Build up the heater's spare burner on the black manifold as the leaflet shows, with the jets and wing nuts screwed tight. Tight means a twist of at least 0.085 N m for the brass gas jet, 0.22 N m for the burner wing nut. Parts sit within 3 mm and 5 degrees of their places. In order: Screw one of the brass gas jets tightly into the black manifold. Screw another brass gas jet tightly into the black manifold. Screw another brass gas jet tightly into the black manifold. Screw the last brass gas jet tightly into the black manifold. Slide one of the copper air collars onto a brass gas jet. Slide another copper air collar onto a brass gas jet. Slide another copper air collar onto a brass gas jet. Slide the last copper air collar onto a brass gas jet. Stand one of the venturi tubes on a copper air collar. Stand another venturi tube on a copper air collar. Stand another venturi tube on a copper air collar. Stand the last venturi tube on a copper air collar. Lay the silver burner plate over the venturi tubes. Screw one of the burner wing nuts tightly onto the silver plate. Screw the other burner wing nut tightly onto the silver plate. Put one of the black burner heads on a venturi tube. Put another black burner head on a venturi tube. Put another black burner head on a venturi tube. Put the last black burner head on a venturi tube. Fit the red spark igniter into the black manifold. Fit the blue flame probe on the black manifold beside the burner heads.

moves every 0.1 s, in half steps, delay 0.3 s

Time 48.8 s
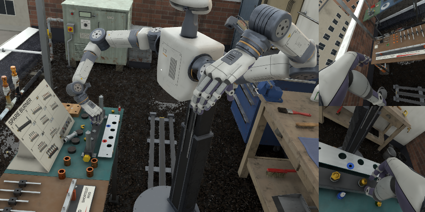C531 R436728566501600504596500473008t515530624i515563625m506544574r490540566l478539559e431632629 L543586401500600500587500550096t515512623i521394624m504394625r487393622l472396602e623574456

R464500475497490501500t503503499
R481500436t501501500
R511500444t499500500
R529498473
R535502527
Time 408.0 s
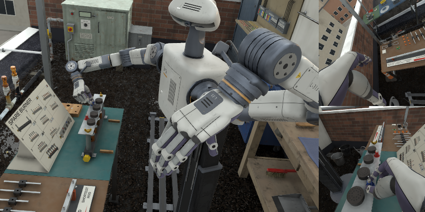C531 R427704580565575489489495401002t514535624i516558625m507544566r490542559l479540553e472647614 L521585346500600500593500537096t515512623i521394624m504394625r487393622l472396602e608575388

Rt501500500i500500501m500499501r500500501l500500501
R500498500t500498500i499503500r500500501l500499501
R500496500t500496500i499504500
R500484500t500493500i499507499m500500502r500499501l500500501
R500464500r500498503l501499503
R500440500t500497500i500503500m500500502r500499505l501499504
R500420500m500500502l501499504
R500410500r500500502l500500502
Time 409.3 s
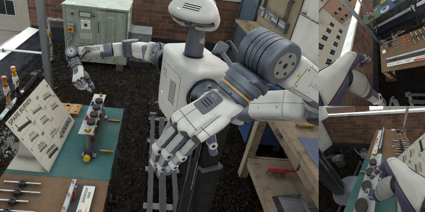C531 R427681580564576489489495401013t515527625i515567626m506543570r490540565l478539559e474636620 L521585346500600500593500537096t515512623i521394624m504394625r487393622l472396602e608575388

Rm500500502
hold
hold
R500500500
hold
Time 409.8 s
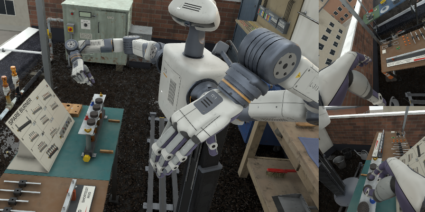C531 R427674580565575489489495401013t515527625i515567626m506543573r490540566l478539560e475632621 L521585346500600500593500537096t515512623i521394624m504394625r487393622l472396602e608575388

hold
hold
hold
hold
hold
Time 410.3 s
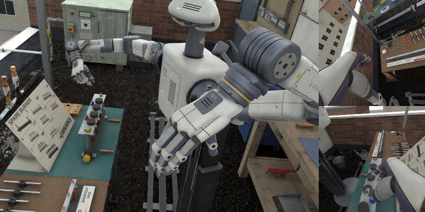C531 R427674580565575489489495401012t515527625i515567626m506543574r490540566l478539560e475632621 L521585346500600500593500537096t515512623i521394624m504394625r487393622l472396602e608575388

done
